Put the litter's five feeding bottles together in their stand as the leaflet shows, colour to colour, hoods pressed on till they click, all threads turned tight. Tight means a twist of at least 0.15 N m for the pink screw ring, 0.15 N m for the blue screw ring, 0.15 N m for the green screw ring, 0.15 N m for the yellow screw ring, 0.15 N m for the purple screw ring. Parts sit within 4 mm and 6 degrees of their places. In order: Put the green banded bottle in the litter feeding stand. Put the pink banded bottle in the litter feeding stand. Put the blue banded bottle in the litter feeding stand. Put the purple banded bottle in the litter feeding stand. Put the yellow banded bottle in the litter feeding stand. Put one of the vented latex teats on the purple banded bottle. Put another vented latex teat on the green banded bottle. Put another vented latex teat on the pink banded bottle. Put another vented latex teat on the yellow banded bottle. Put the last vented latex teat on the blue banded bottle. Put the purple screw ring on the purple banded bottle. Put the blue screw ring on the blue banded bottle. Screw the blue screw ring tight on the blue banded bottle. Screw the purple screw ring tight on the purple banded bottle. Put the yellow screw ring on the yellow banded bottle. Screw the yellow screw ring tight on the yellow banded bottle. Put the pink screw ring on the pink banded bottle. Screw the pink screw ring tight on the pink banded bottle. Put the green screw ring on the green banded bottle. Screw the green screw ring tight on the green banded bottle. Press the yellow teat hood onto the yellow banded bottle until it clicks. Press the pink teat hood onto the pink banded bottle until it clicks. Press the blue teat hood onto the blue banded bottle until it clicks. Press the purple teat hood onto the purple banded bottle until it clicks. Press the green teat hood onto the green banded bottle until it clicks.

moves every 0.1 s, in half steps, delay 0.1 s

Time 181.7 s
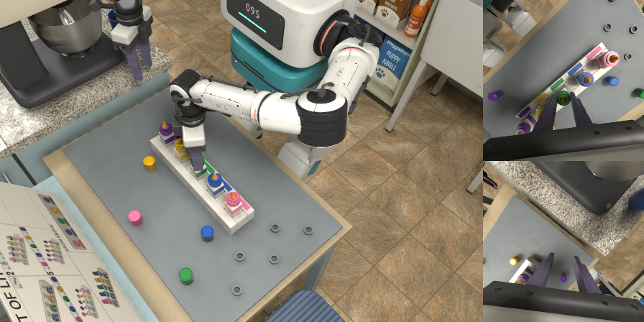C555 R429711474500600500533500594049e411640547 L470727408500600500494500400034e533640370

L500500500500612500500
L500500500502612499500
L500502500500610500500e499510498
L501502502500610500500
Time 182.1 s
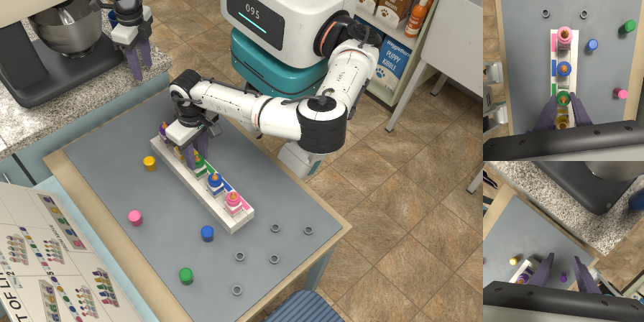C555 R429711474500600500533500594049e411640547 L470727408500600500422500438034e533643369

L502502499500610500500
L502502499500610500500e501510497
L502502499500610500500
L500502500499610498500
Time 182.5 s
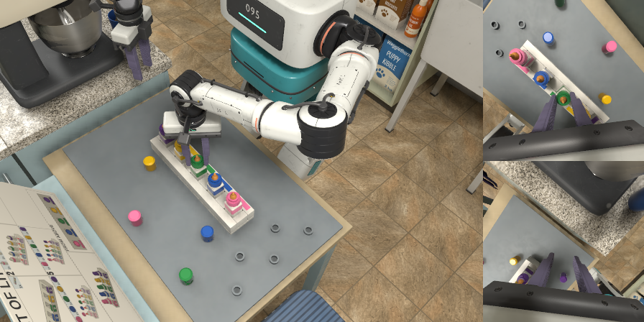C555 R429711474500600500533500594049e411639547 L470727408499600500401499516034e533645369

L500502500499610498500e499508498
L502502499500612500500
L502502499500612500500e498502501
L500502500500610500500
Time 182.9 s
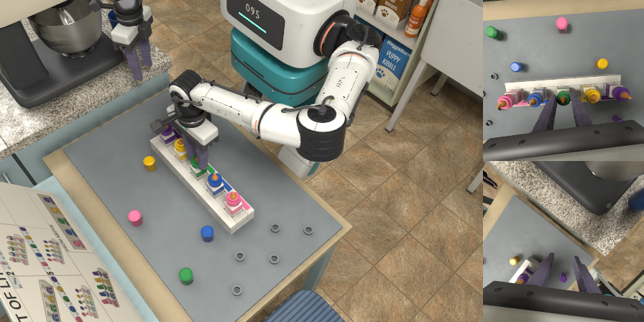C555 R429711474500600500533500594049e411640547 L470727408500600500446499584034e533647368

L500502500500608500500
L500500500500598500500
L500500500500582500500e498502501
L500500500500548500500
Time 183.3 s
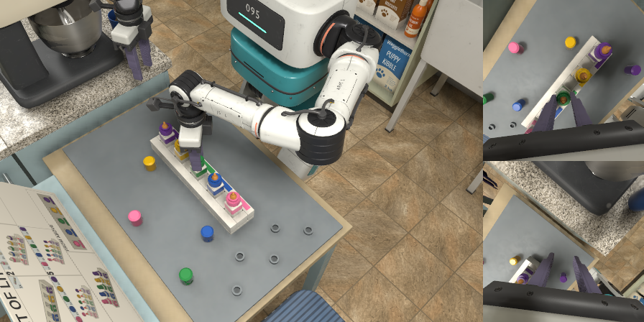C555 R429711474500600500533500594049e411640547 L470727408500600500526500597034e533649368

L500500500500518500500
hold
hold
L500500500500498500510
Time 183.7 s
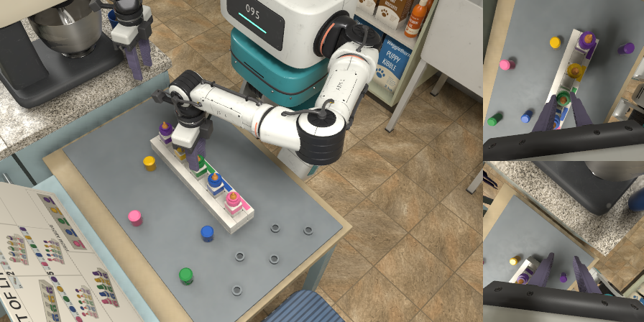C555 R429711474500600500533500594049e411640547 L470727408500600500534500594034e533649368

hold
hold
hold
L500500500500496500500
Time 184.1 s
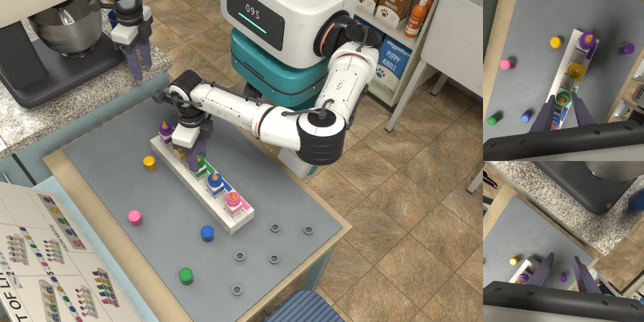C555 R429711474500600500533500594049e411640547 L470727408500600500533500594044e533649368

L500500500500466500500
L500500500500432500500
L500500500500410500500e500494500
L500500500500396500500
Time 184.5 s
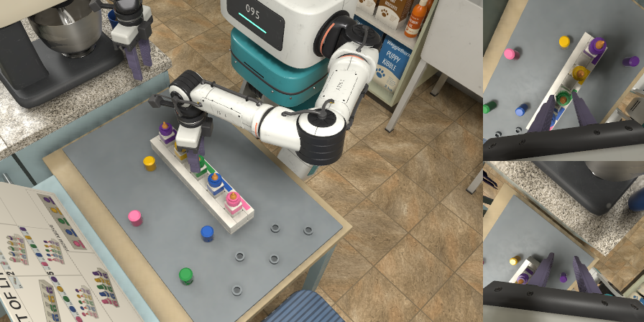C555 R429711474500600500533500594049e411639547 L470727408500600500499500600044e533648368

L500500500500390500500e497488504
L500502500499390498500
L500500500499390498500
L500500500500390500500e499490503
